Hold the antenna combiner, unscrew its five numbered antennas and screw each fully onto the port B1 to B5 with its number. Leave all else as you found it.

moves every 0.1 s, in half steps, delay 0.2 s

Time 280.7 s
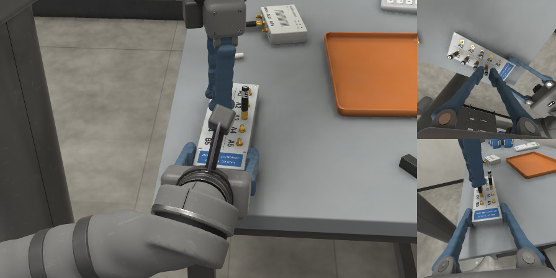C539 R501645420513542590599500485069e411639364 L500632434500600500536500407013e534533502

L500502500500358500500
L500500500500358500500
L500500500501358498500
L500500500501358498500
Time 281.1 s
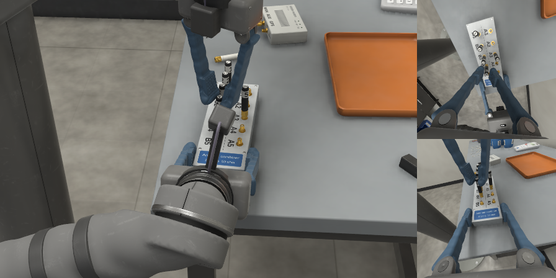C539 R501645420513542590599500485069e411639364 L500632434500600500594501467014e536537504

L500500500501358498500e506524505
L500500500500358500500e505524506
L500500500500358500500
L500500500500358500500
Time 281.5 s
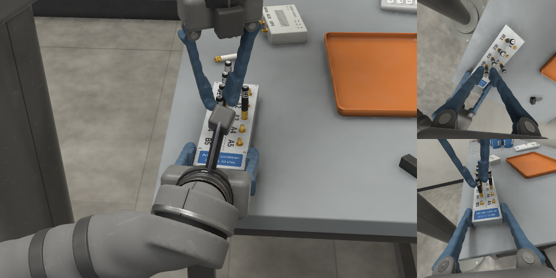C539 R501645420513542590599500485069e411639364 L500632434500600500587500549014e537542505

L500500500501356498500
L499500502501356498500
L498502499501358498500
L500502500500358500500
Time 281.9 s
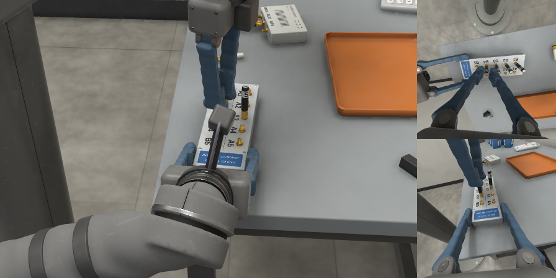C539 R501645420513542590599500485069e411639364 L500632434500600500519500598014e538548506

L500500500500358500500
L500500500500366500500
L500500500501406498500
L500500500500452500500
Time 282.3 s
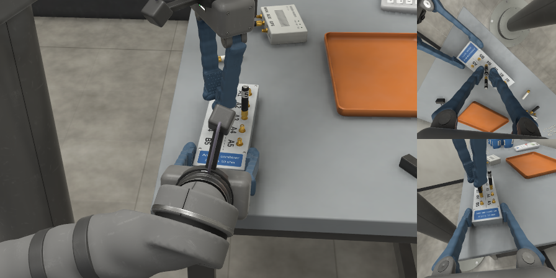C539 R501645420513542590599500485069e411639364 L500632434500600500439500579014e539555507

L500500500500484500500
hold
hold
L500500500500502500487
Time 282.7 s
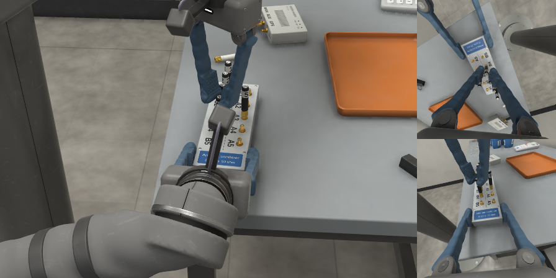C539 R501645420513542590599500485069e411639364 L500632434500600500423500564014e539557507

hold
hold
hold
L500500500500506500500
L500500500500544500500
